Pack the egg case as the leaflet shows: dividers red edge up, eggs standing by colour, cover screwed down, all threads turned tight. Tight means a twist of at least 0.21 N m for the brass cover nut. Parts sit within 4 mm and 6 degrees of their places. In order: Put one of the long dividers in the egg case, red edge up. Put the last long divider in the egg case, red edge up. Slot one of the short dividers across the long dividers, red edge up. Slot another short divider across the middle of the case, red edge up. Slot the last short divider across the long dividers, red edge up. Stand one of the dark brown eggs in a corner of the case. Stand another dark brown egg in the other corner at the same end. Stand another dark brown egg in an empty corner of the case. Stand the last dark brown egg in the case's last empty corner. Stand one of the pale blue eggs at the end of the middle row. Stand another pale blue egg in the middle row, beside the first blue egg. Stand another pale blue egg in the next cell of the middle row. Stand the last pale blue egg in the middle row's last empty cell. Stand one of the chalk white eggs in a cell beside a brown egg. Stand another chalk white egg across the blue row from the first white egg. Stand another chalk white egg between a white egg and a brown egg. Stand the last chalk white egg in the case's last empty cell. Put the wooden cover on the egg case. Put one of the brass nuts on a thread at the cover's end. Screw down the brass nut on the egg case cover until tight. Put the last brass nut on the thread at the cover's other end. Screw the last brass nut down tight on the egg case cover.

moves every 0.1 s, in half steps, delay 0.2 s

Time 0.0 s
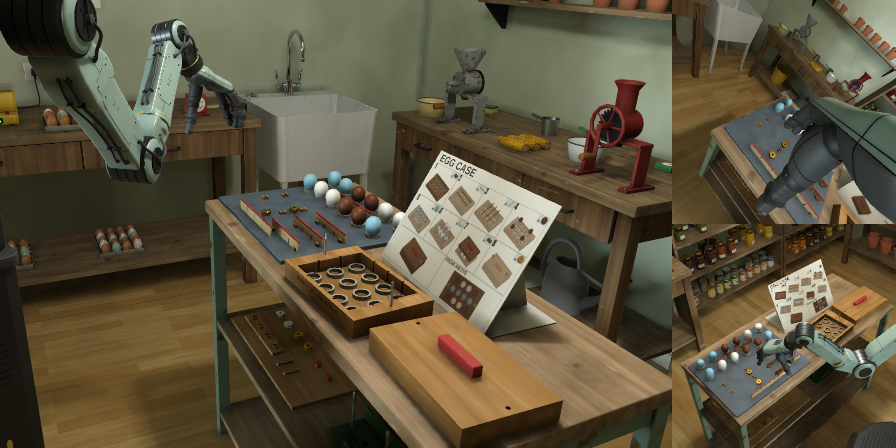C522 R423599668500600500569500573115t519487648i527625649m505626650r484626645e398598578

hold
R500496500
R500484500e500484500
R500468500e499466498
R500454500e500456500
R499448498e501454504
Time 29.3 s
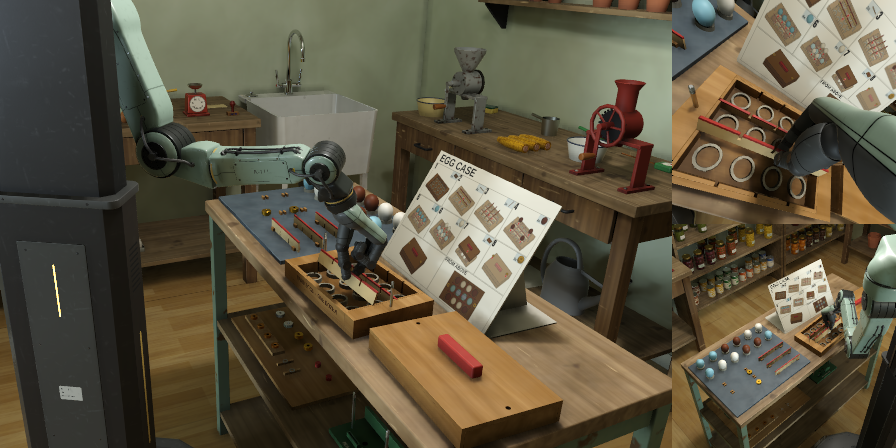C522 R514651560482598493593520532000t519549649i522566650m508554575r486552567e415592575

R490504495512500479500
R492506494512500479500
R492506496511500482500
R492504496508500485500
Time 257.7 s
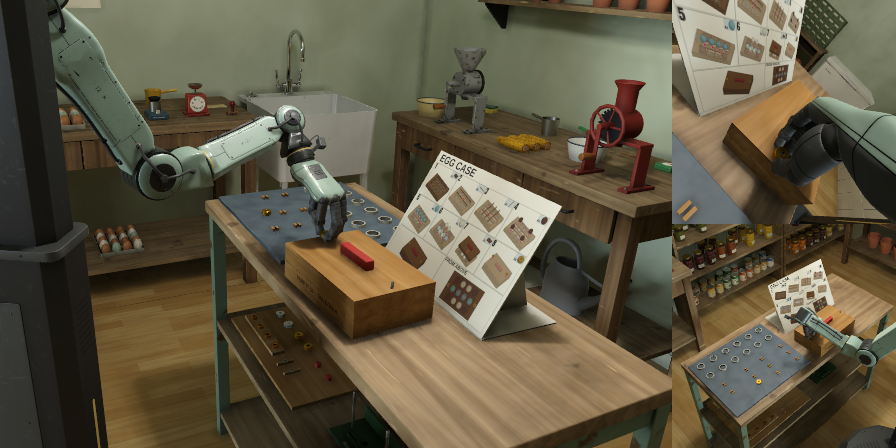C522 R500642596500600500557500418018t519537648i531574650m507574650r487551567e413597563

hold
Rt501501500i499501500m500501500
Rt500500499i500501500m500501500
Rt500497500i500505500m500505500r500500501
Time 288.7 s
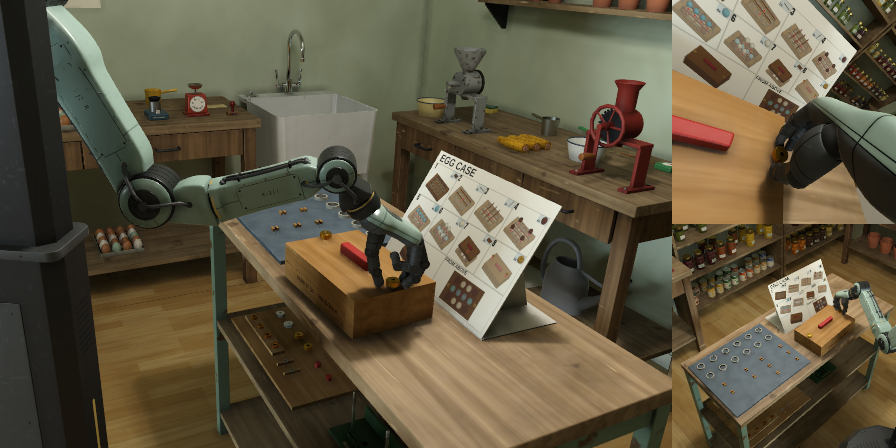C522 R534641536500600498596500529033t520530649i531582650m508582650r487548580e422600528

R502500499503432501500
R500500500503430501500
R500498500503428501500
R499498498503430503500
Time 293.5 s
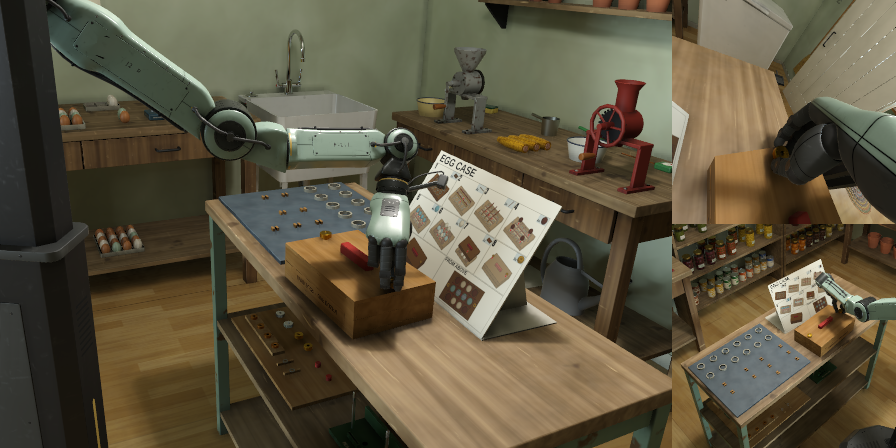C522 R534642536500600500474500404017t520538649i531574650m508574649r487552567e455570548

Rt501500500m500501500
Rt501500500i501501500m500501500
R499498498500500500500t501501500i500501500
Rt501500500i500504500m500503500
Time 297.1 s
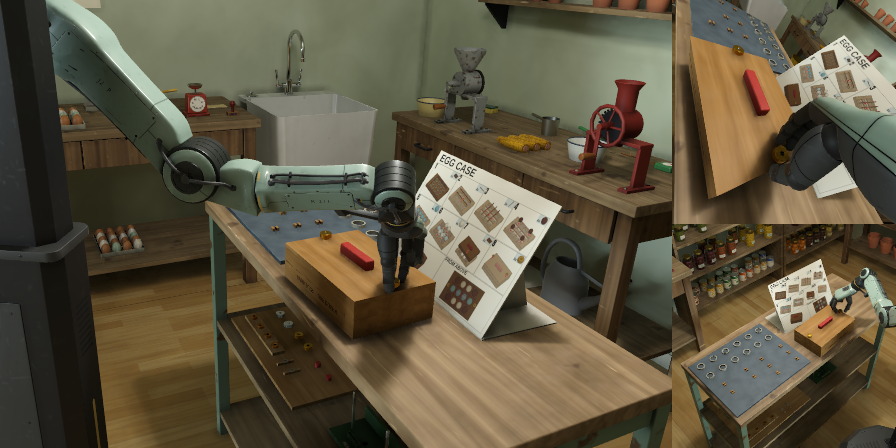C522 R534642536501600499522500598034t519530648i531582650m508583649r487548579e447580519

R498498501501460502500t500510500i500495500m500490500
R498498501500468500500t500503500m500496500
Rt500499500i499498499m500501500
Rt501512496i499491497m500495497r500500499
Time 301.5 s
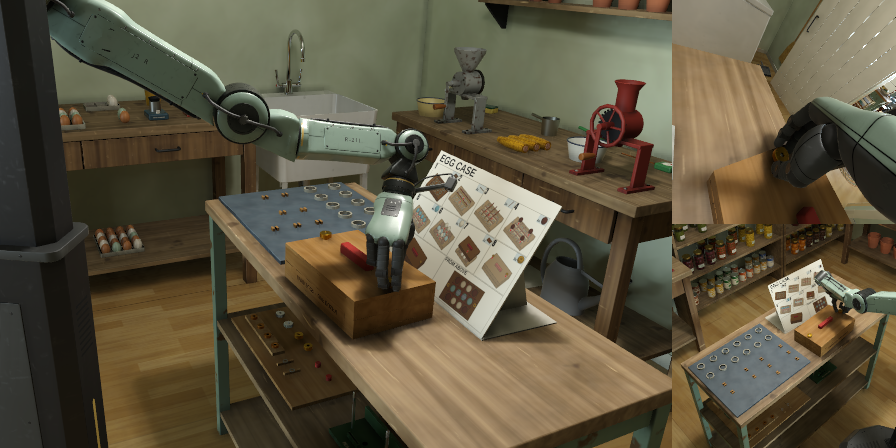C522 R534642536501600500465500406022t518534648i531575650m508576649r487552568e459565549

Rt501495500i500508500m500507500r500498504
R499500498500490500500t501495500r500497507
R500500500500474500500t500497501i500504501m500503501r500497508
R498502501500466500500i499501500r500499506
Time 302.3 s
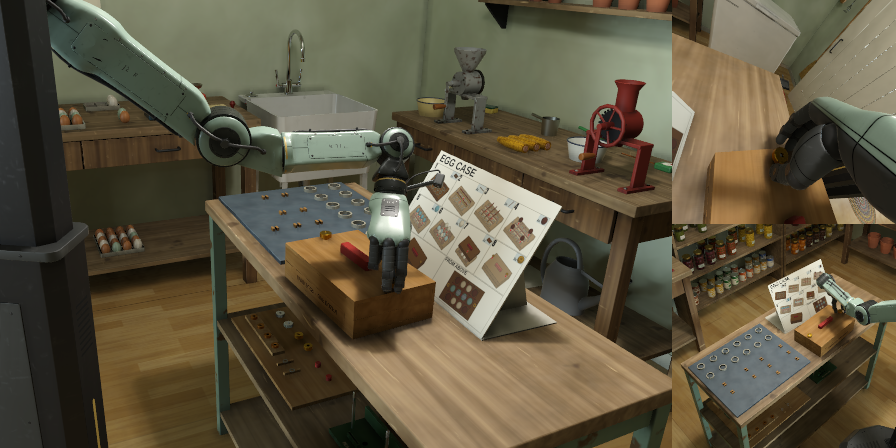C522 R534641536500600500497500400034t519530649i530582650m508582650r487548579e447579547

R498502501499434498500
R497500499499430498500
R497500499499430498500
R500502500500430500500
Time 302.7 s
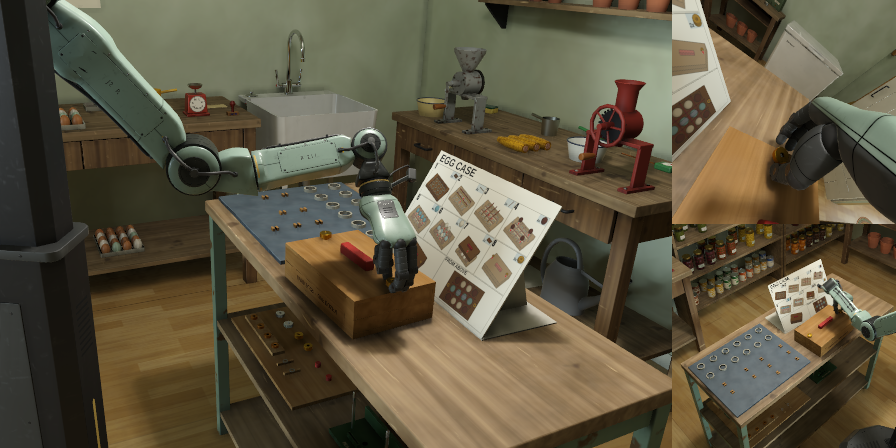C522 R534642536499600500546500411033t519530648i530583650m508582650r487549579e433592543

R500502500502430499500
R500500500502430499500
R499500498501432497500
R501500497501434497500
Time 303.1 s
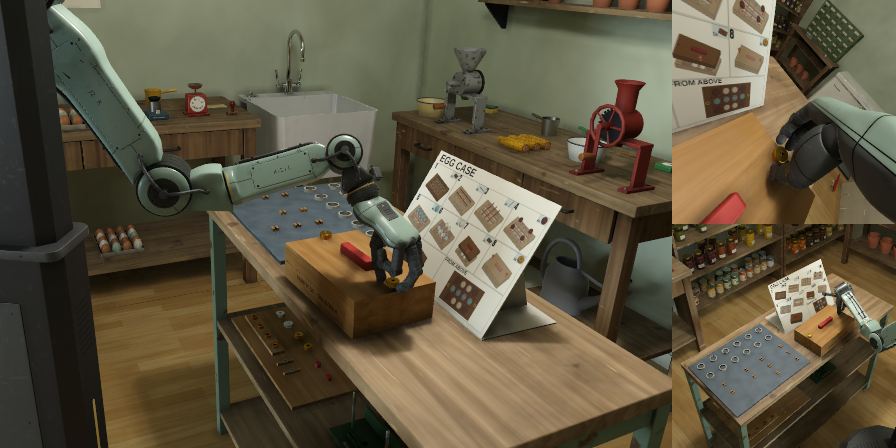C522 R534642536499600499585501448033t519530648i530583650m508582650r487549579e422599537

R500502500502436499500
R502500499502438499500
R502502499503438501500
R500502500503440501500
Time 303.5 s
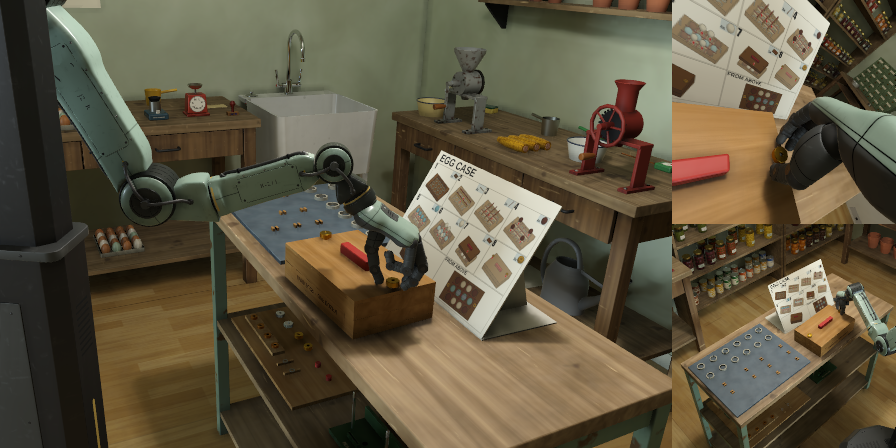C522 R534641536500600499600500495033t519530648i530583650m508582650r487549579e419601531

R500500500503438501500
R500500500503436501500
R501500497503434501500
R501500497503432501500
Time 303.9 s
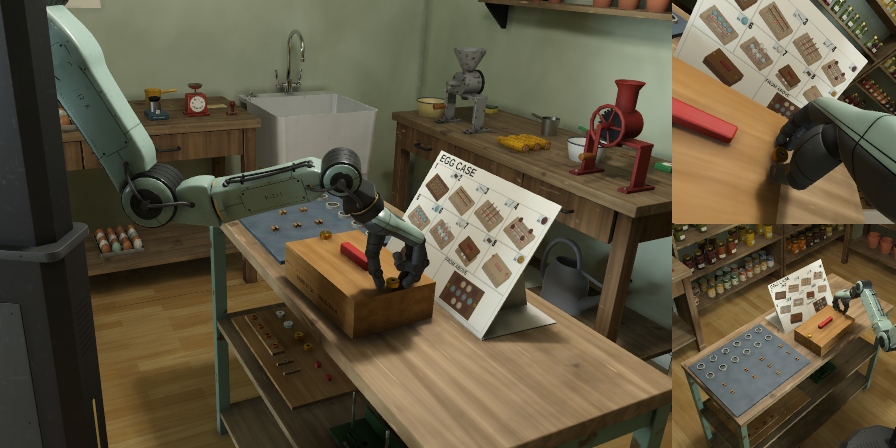C522 R534642536500600498591501542033t519530648i530583650m508582650r487549579e424598526

R500500500503430501500
R500500500503430501500
R502498499503430501500
R500498500503434503500
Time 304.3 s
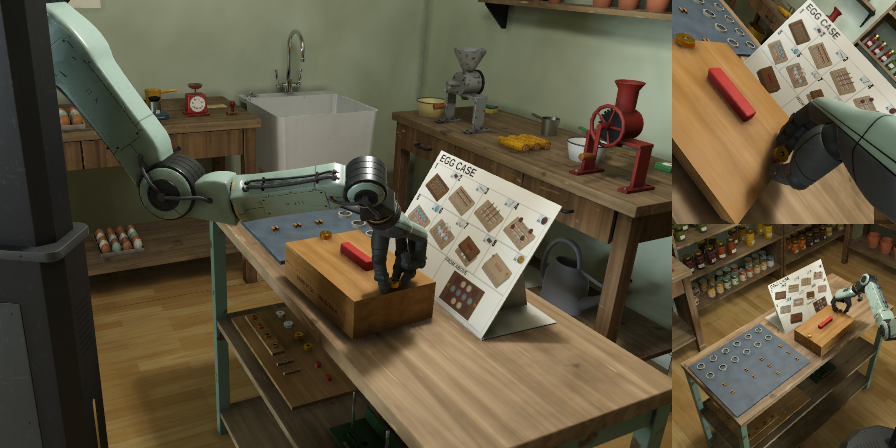C522 R534642536501600499557501582033t519530648i530583650m508582650r487549579e435591521

R500498500501438504500t500501500i500498500m500498500
R500498500501448502500t500504500i500495500m500495500
R500496500501456502500t500508500i500491500m500495500
R498498501501460502500t500509500i500495500m500495500
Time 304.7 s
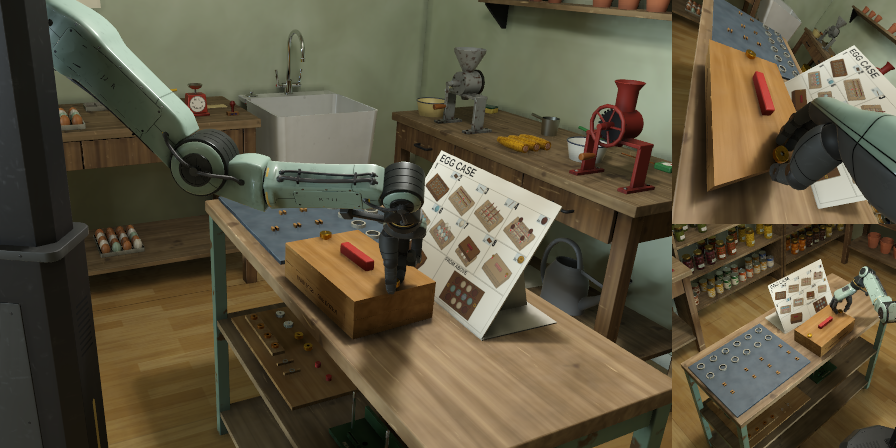C522 R534642536501600500509500600028t520532648i530579650m508579650r487549579e450577518

R500498500500468500500t500503500i500495500m500495500
R500498500t500498500i500500499m500498500
Rt501511497i499492498m500495498r500500499
Rt502526491i498486495m499489494r500500496
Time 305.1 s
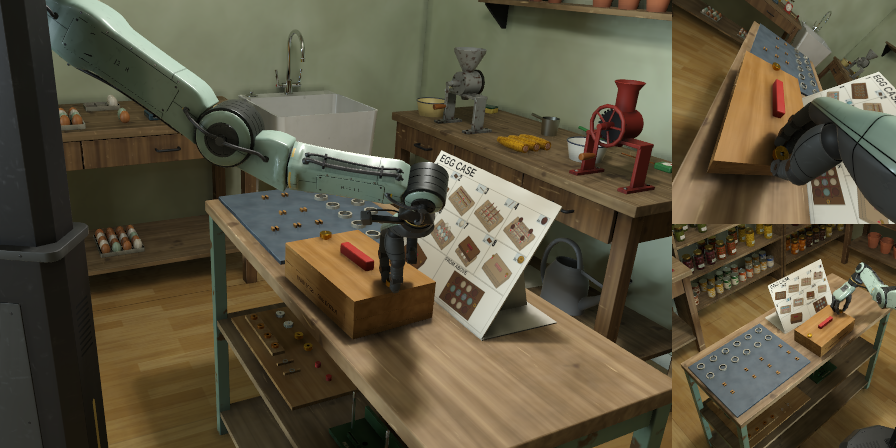C522 R534642536501600500490500600022t520535649i531577651m508576650r487549579e459566518

Rt503530489i498484495m499487494
Rt502526491i498486496m499489495r500500496
R501498502500508500500t502526491r500500497
R501498502500524500500i497485495m500488495r500500497
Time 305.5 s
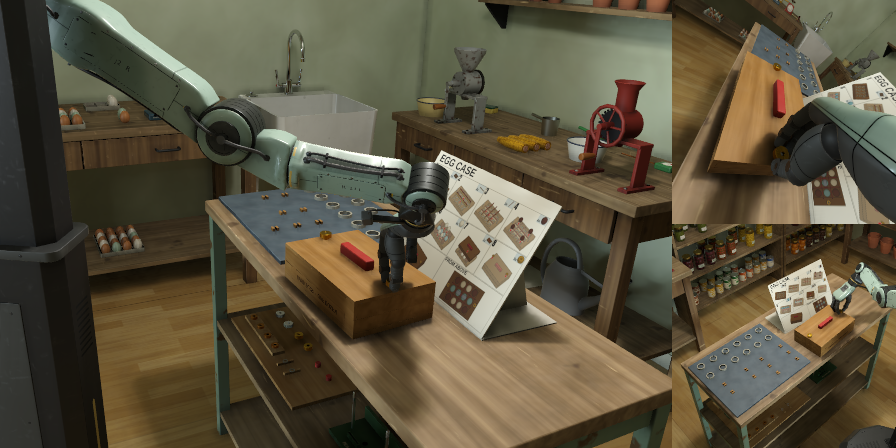C522 R534642536500600500492500600018t520538648i531575650m507574649r487549575e459566518

R500498500500536500500t502529489i497484494r500501497
R500498500500540500500t504533487i497483494m500487494r500501497
R500498500500548500500i497483494m500486494r500501497
R500498500499558498500t506534487i497483494r500501497
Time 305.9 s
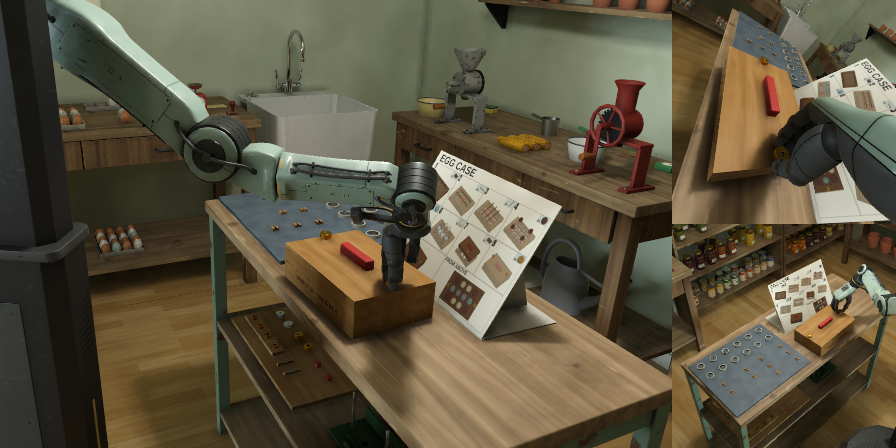C522 R534642536500600500514500599018t518538648i531574650m508574649r487549571e450577518

R500498500499562498500t506535485i497482493m499485493
R500498500500566500500
R501498502500570500500r500501499
R501498502499570498500
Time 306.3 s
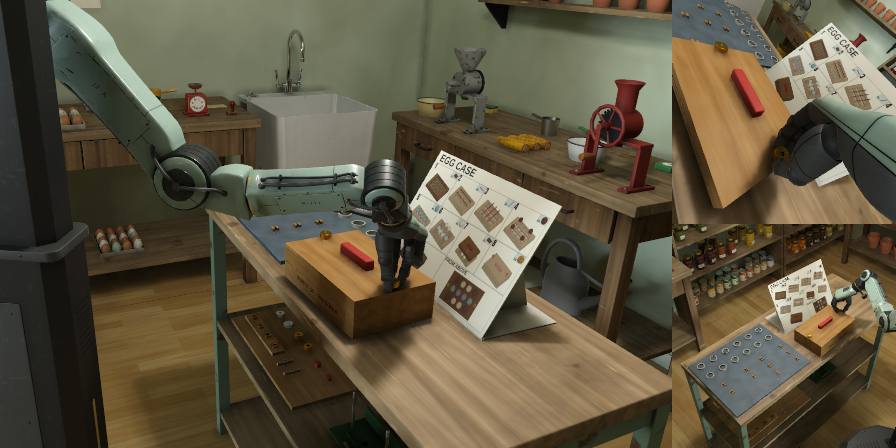C522 R534642536499600500558501581017t518538648i532574650m508574649r487550569e436590521

R501498502499568498500
R503498501499566498500
R503498501499564498500
R502498499498562501500
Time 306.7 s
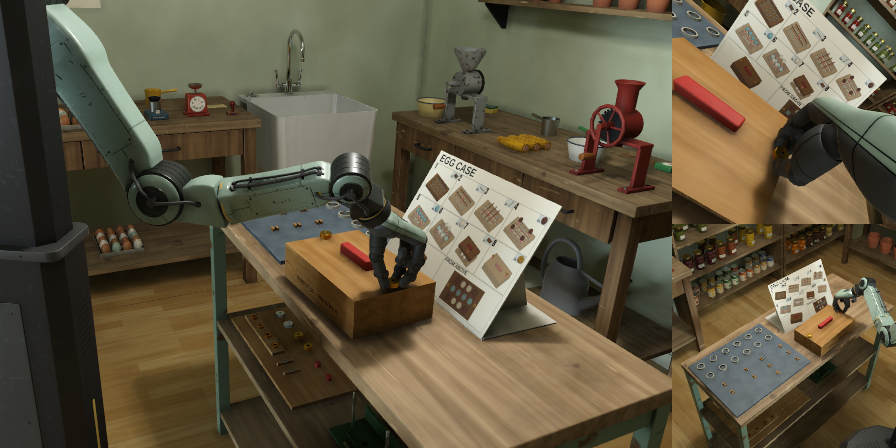C522 R534642536500600500591500541017t518538648i532574650m507574649r487551568e424598526

R502498499498562501500
R502498499498562501500
R502498499498560501500
R502498499498562501500
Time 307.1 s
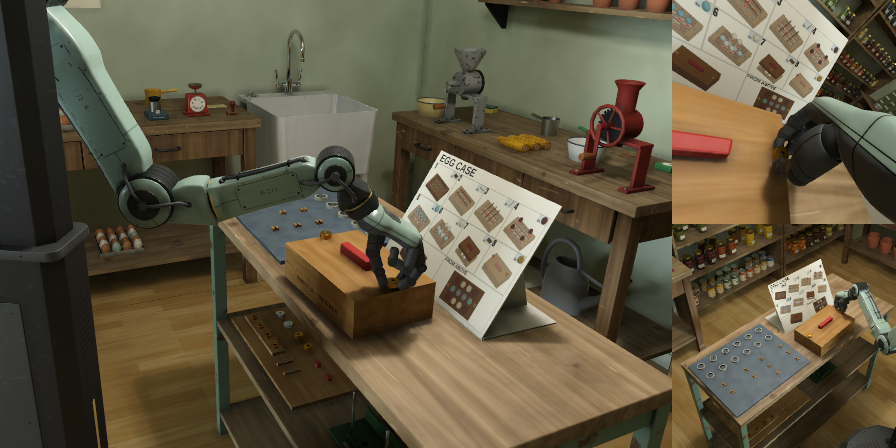C522 R533642536500600501600500494017t518538648i532574650m507574649r487551568e419601531

R502498499498564501500t507535485i496481493
R502498499498566501500
R502498499498568501500
R501498497498570501500
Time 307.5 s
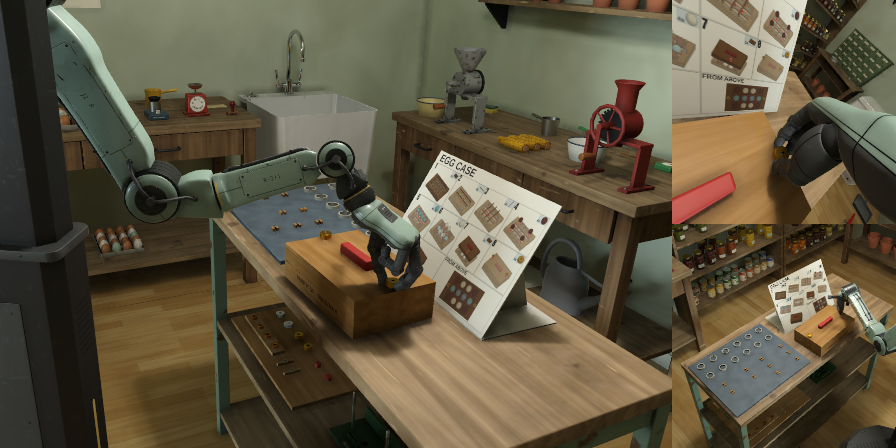C522 R534642536500600501585500448017t519538648i531574650m507574649r487551568e421600537

R501498497499572503500
R501498497499572503500
R501498497499570503500
R501498497499568503500
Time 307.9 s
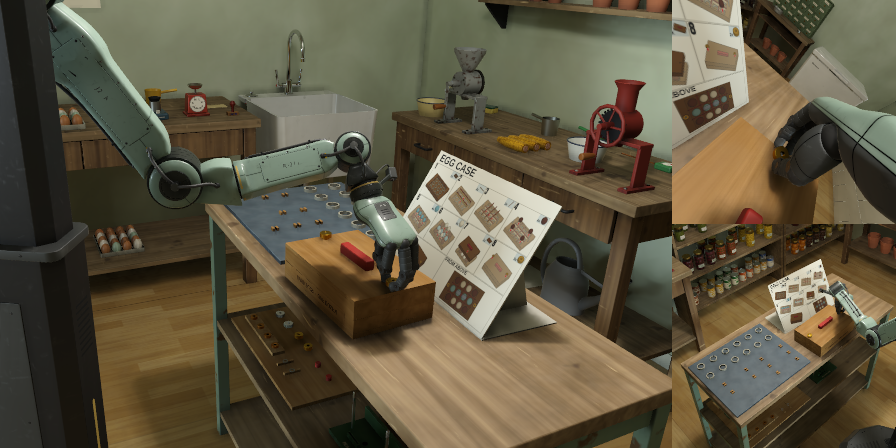C522 R534642536501600501540500408017t519538648i531574650m507574649r487551568e432593543

R501498497499564504500
R501498497499560504500
R501498496499552503500
R499498496501546502500
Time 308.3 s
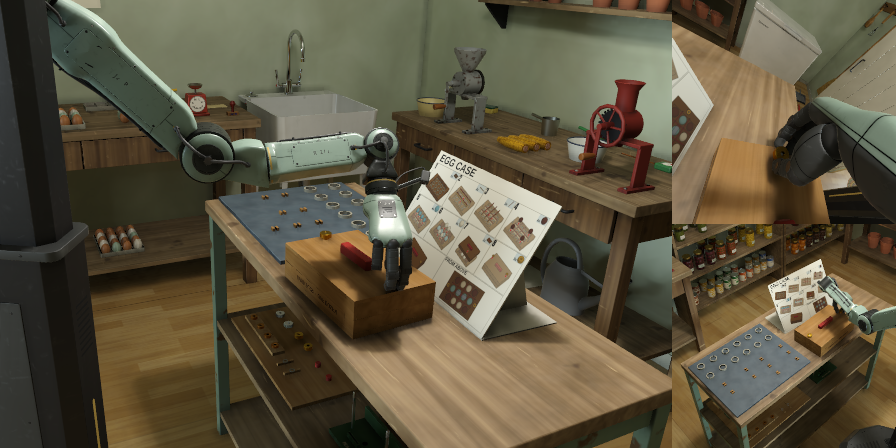C522 R534642536501600500498500400017t519538648i531574650m507574649r487551568e446580547

R499498496501542504500t506527490i497486495m500489496
R499498496501530504500t502510498i499495499m500496499
R499498496501518502500t500499500i500501500m500501500
hold
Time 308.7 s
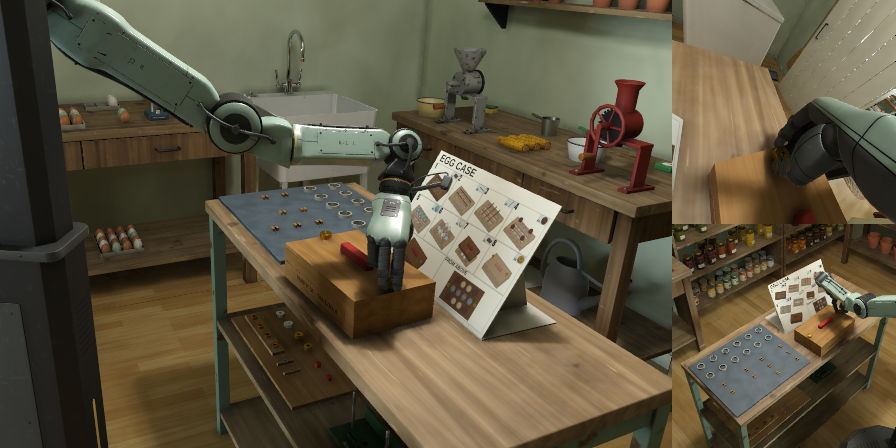C522 R534642536501600500469501405018t518537648i531574650m507574649r487551568e457567549

R497500499i500501500
Rt501500500i500501500m500501500
Rt501499500i500503500m500503500
Rt501494500i500507500m500508500r500499503
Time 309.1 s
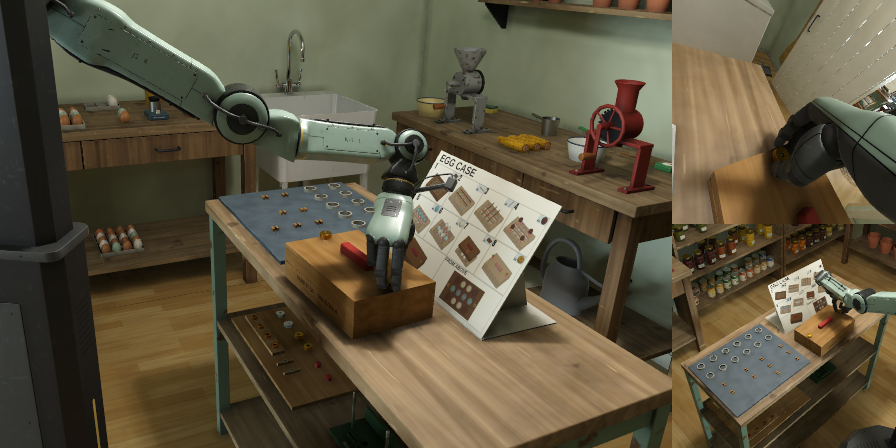C522 R534642536501600500465501406022t518535649i531576650m507576649r487551568e458565549

Rt502494500m501507500r500498507
Ri500504500m501504501r500497508
R497498499t501499500m501500501r500498507
Rt500501500r500499505
R498500501m500499500
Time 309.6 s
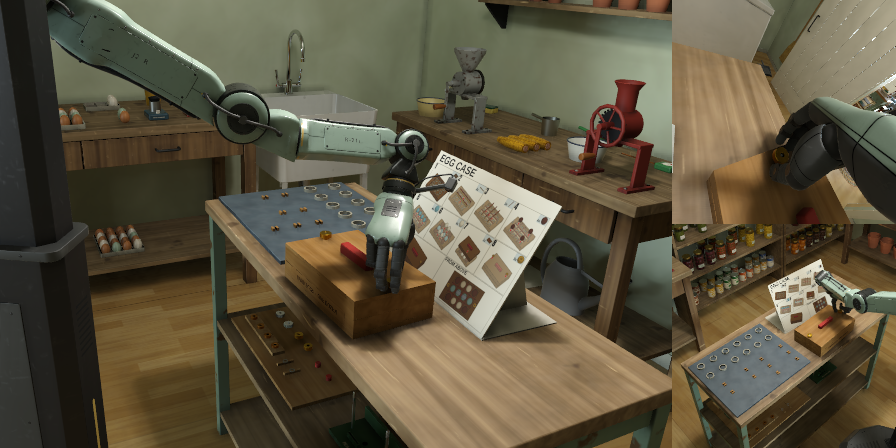C522 R534642536500600501465501406035t519529649i531582650m508583650r487549575e458565548

Rr500500502
hold
R500500500500492500500
R500500500500476500500
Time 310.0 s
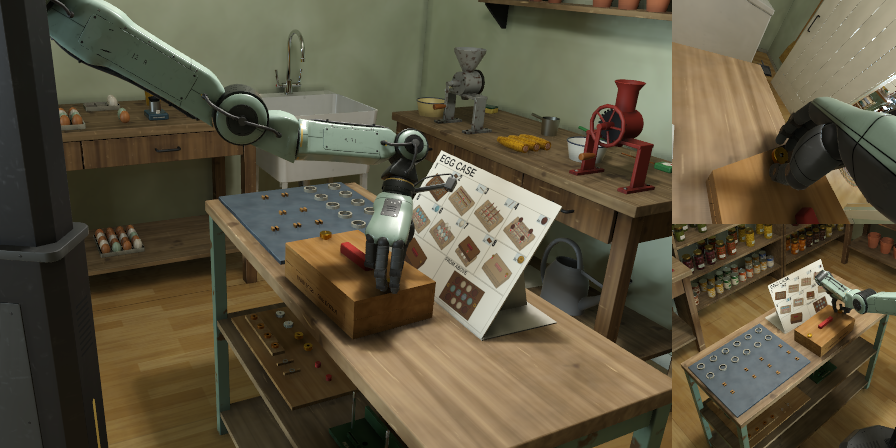C522 R534642536500600501465501406033t519530649i531582650m508582650r487548579e458565548

R498500501498466501500
R498500501500462500500
R498500501500454500500
R498500501500446500500
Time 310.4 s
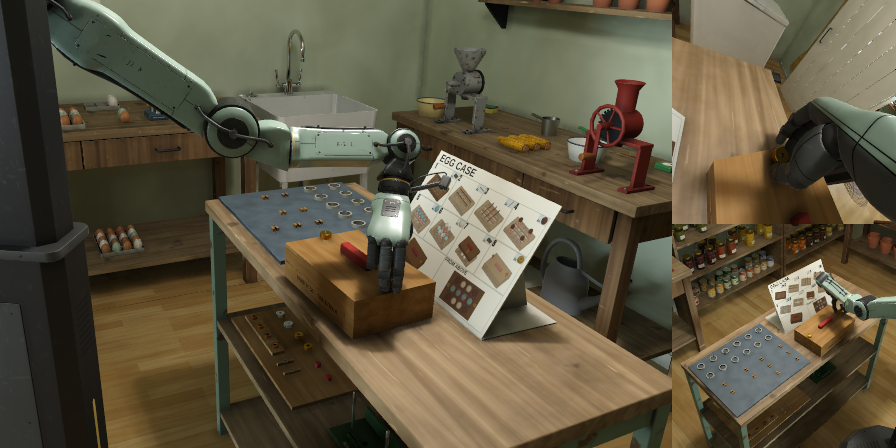C522 R534642536500600500484500401033t519530649i531582650m508582650r487548579e450576548

R498502501499438498500
R499502498499432498500
R497500499499430498500
R498500501499430498500
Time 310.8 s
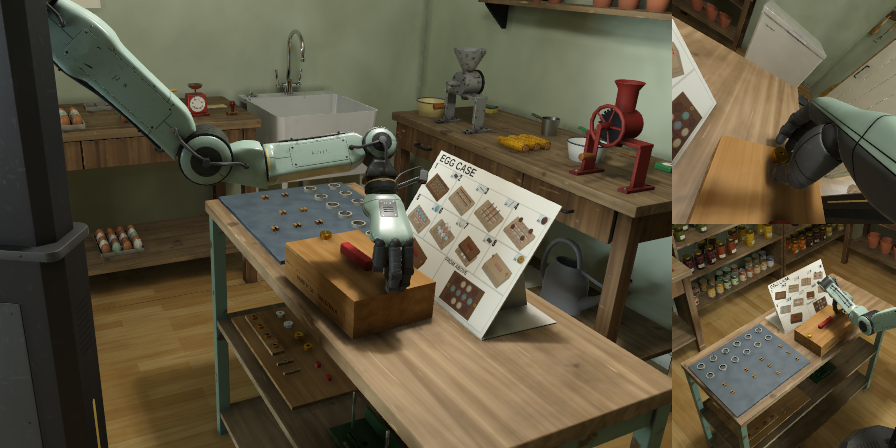C522 R534642536499600500528500404033t519530649i531582650m508582650r487548579e436590544

R500502500500428500500
R502500499502428499500
R500500500502430499500
R499500498502434499500
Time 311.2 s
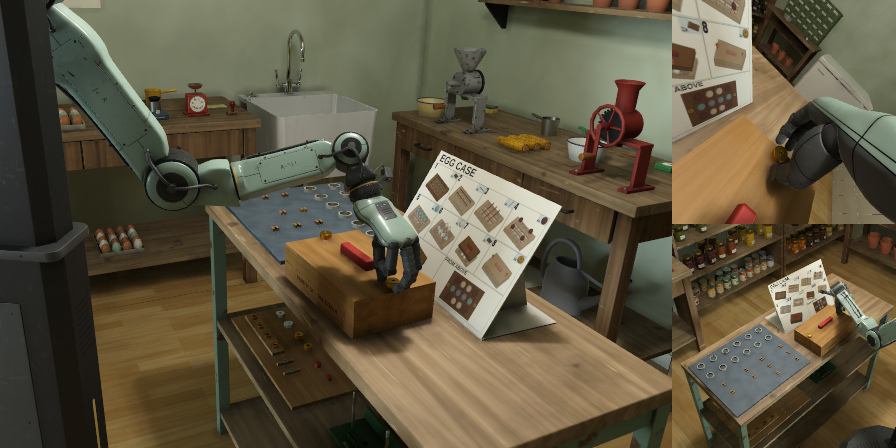C522 R533642536499600499574500433033t519530649i531582650m508582650r487548579e424598538

R499500498502436499500
R500502500502436499500
R502500499502438499500
R502500499504438499500
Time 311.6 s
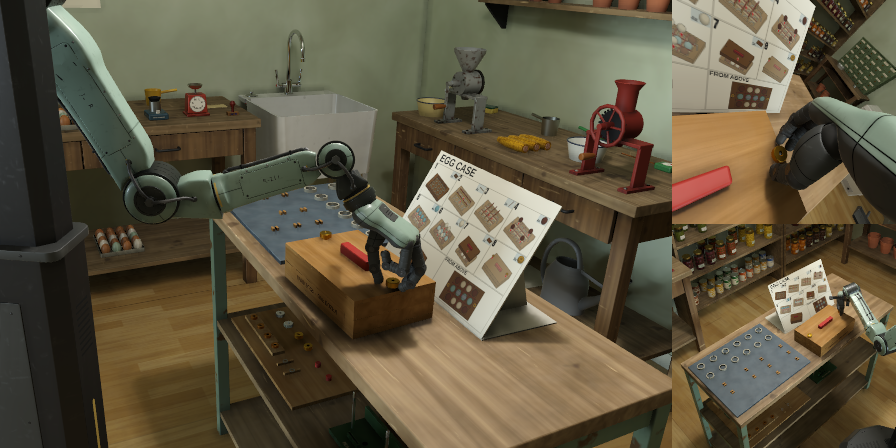C522 R533642536499600499598501478033t519530649i531582650m508582650r487548579e419601533

R500502500504438499500
R500502500502438499500
R502500499503436501500
R502500499503434501500
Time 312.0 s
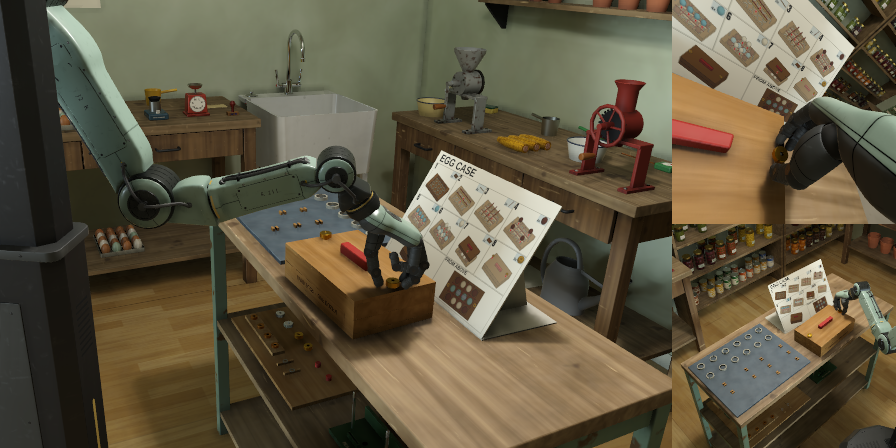C522 R533642536500600499597500526033t519530649i531582650m508582650r487548579e421600528

R501500497503432501500
R499500498503430501500
R500498500501428502500
R500498500501430502500
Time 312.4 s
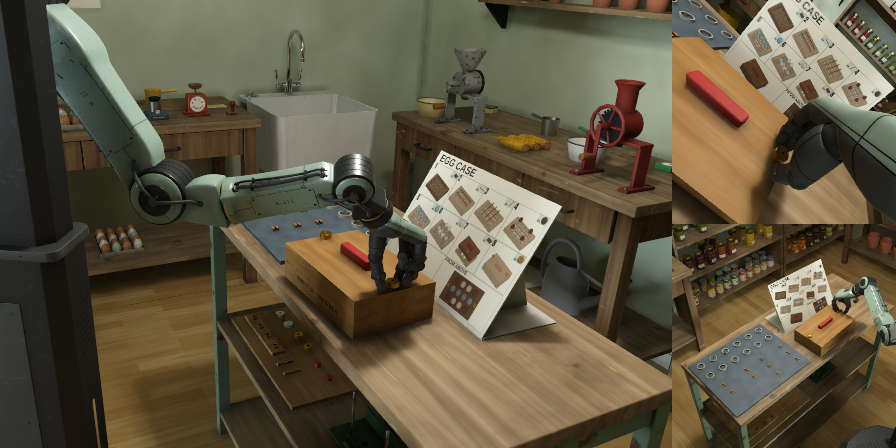C522 R533642536501600499566500575033t519530649i531582650m508582650r487548579e432593522

R501498502503434503500
R500498500501440504500t500502500i500498500m500497500
R502498499501448502500t500505500i500494500m500495500
R500498500501456502500t500509500m500495500
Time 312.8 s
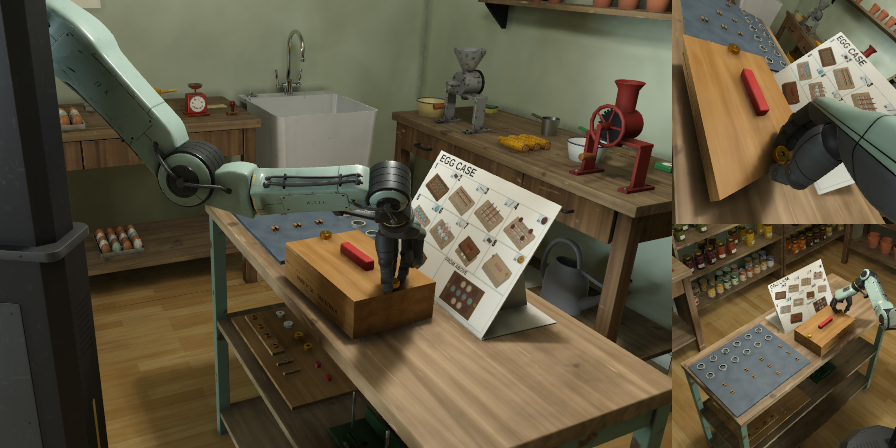C522 R534642536501600500526500596033t519530649i531582650m508582650r487548579e447580519

R498496501501460502500t500504500i500494500m500495500
R498496501500470500500t500504500i500494500m500494500
Rt500507498i499496499m500496498
Rt502521493i498491496m500491495r500501497
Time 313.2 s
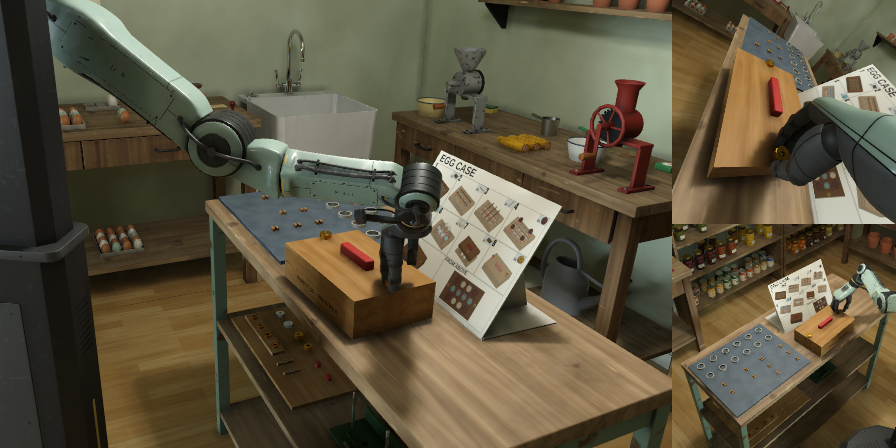C522 R534642536500600500493500600022t520535649i531576650m508577650r487548579e458567518

Rt504534486i497486494m499485492r500500496
Rt504535485i498484494m499484492
Rt504535485i498483494m499483492r500500497
R501498502500510500500t503531488i498484495m500484493r500500497
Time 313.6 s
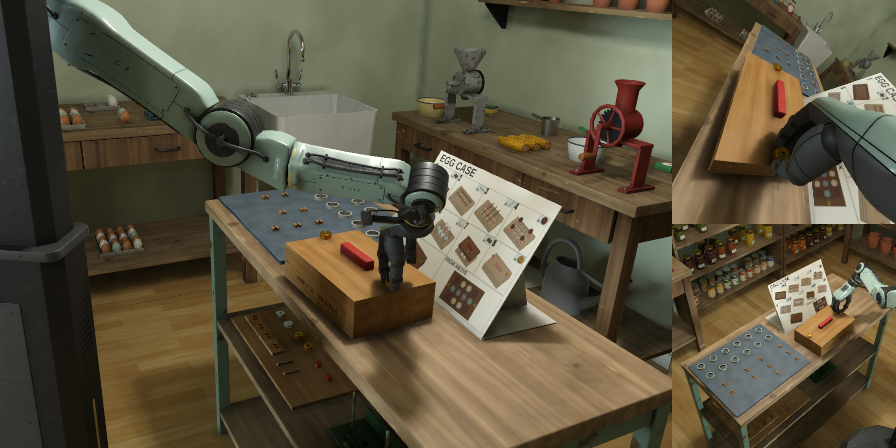C522 R534642536500600500490500600018t520538648i530574649m508575649r487548576e458567518

R501498502500528500500t504532487m500483493r500500497
R498498501500538500500t504534486i496483494r500501497
R498498501500542500500r500501497
R498498501500550500500m498482492r500501497
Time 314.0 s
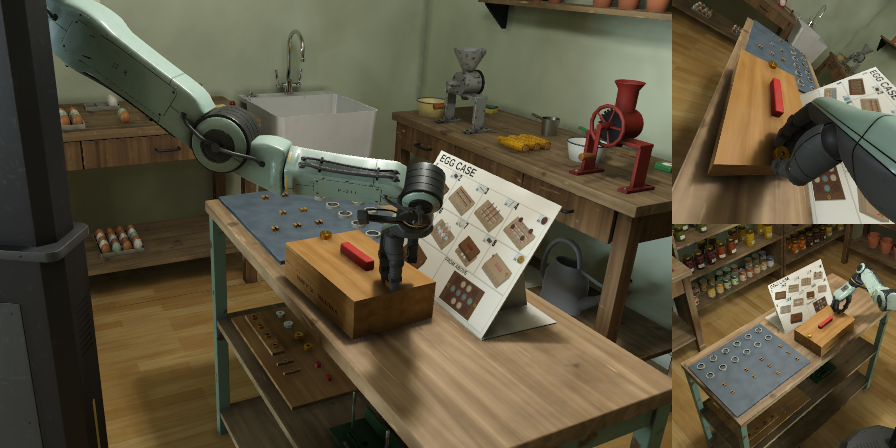C522 R534642536500600500504500600017t520538648i532574650m509575650r487548573e452575518

R500498500500558500500
R500498500499564498500r500501498
R500498500499568498500
R500498500500570500500
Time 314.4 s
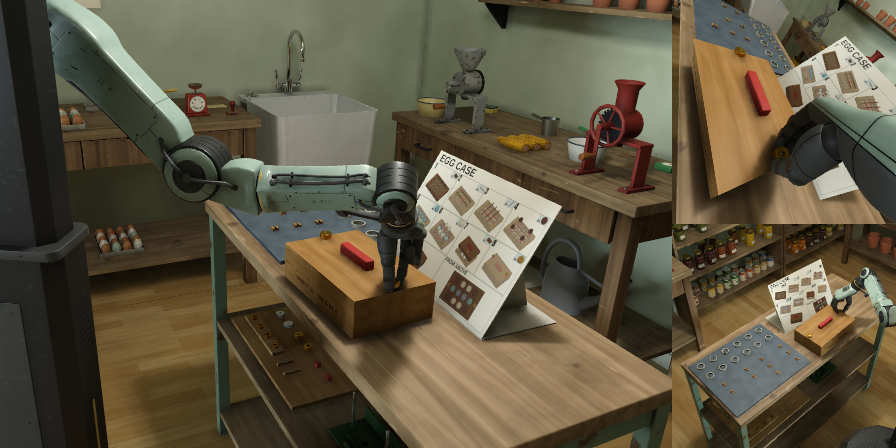C522 R533642536499600500543500590017t520538648i531574650m507575649r487550570e438588520

R500498500500570500500r500502499
R500498500499568498500
R500498500499566498500
R500498500500564500500
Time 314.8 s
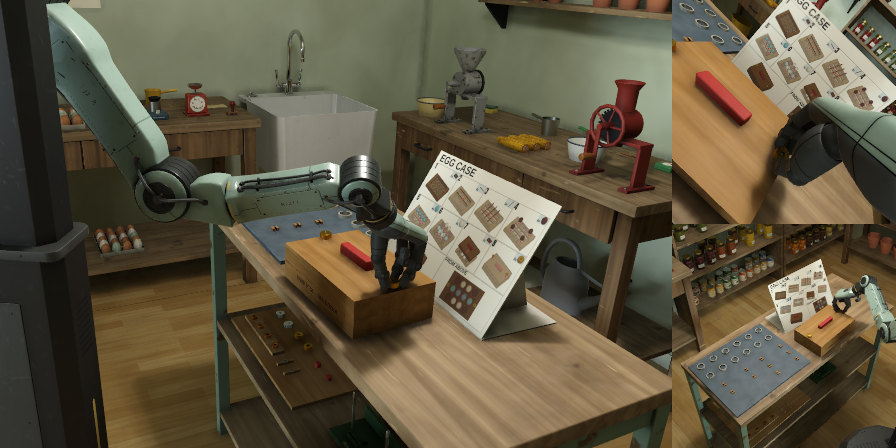C522 R533642536500600500587500550017t520538648i530574650m507574649r487552568e425597525

R502498499498562501500
R501498497497562499500
R499498498499560498500
R499498498500560500500
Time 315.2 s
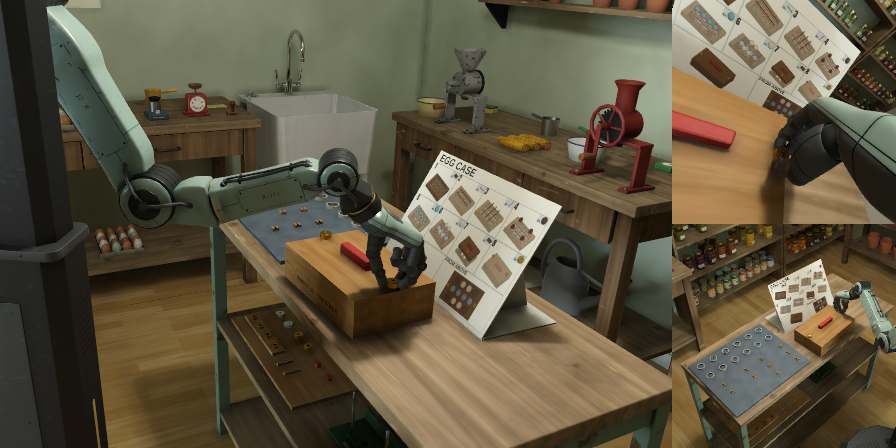C522 R533642536499600500600500509017t521538648i530574650m507574649r487552568e419601530

R501498497498562501500t502534485m500484492
R499498498498564501500
R499498498498568501500
R499498496499570503500
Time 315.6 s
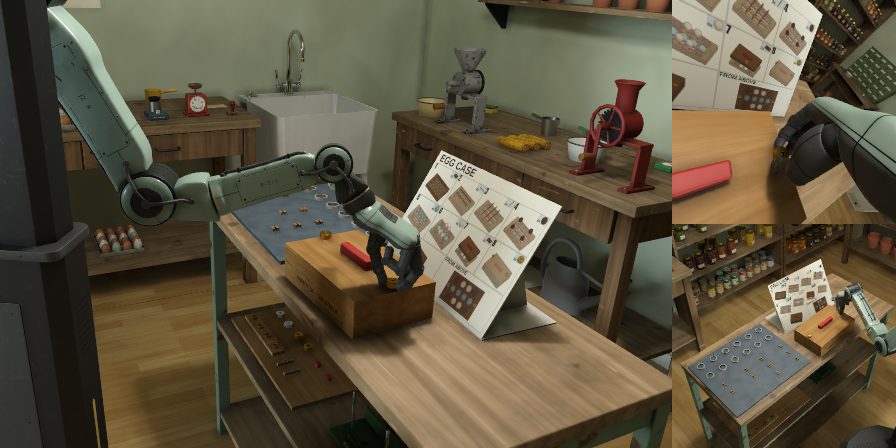C522 R534642536500600500590500457017t521538648i531574650m507574649r487552568e420600535

R499498496501570502500
R499498496500570500500
R499498496498570501500
R499498496499570503500t501535485m501485493
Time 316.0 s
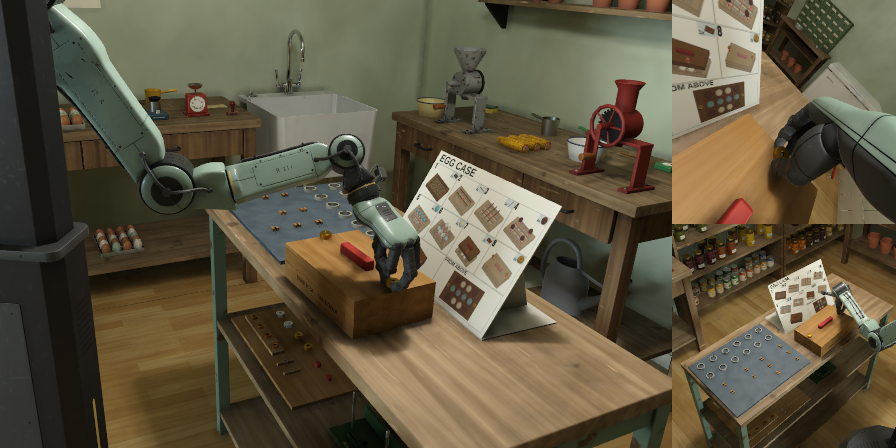C522 R534642536500600501561501420017t521538648i530574650m507574649r487552568e429595541

R499498496499568503500
R499498496501564502500
R497498497501558502500
R497498497501550502500
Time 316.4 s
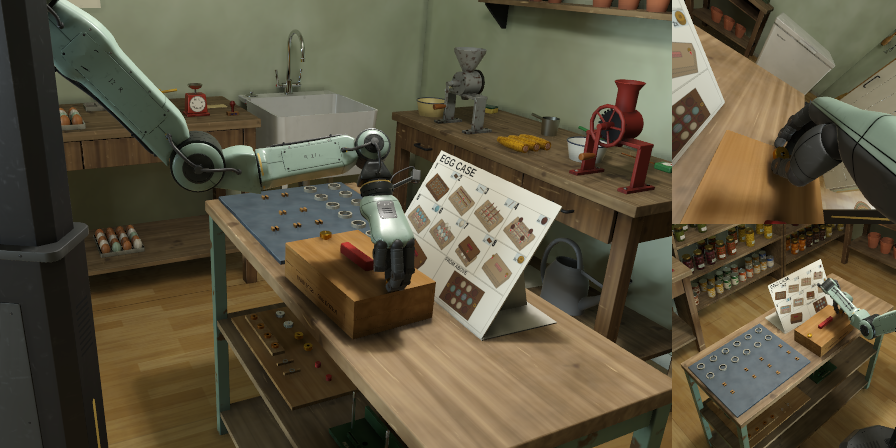C522 R534642536501600500512500401017t519538648i531573650m509575649r487552568e443583547

R497498497501544502500
R497498497501538502500t502524492i498489496m499489496
R497498497503528501500t500506498i500498499m500497499
R495498497503516501500t500499500i500501500m500501500
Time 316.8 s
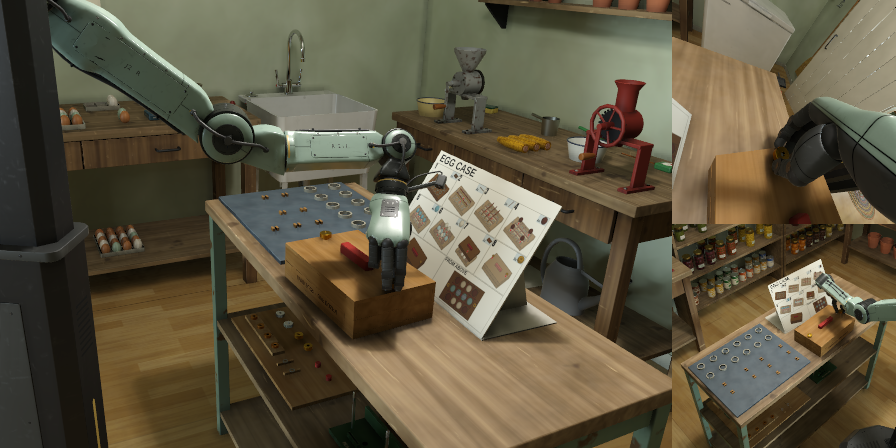C522 R534642536501600499475500403017t518538648i531573650m509575649r487552568e455569549

hold
R497500499501502502500t500501500i500501500
Rt500501500i500501500m500501500
Rt500499499i500504500m500504500
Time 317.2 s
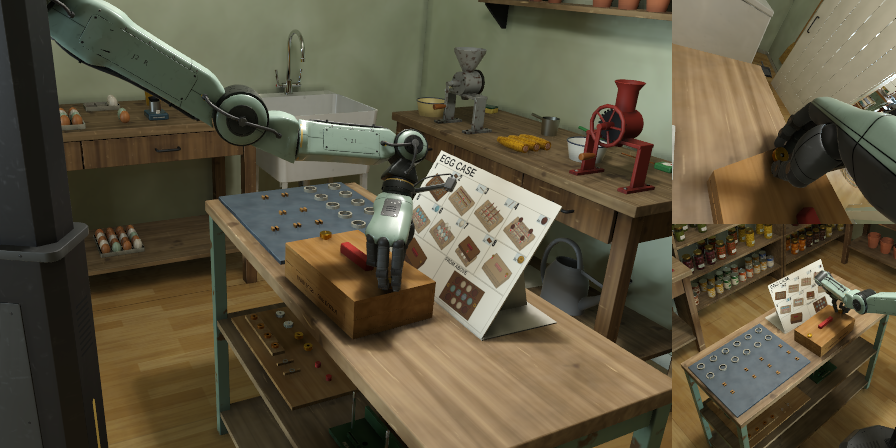C522 R534642536501600500465500406022t518534649i531574650m509576650r487552568e458565549

Rt501495499i500507500m500506500r500498504
R497500499503490501500r500497507
R498500501500476500500t501497500r500497508
R498500501500466500500m499501500r500499507
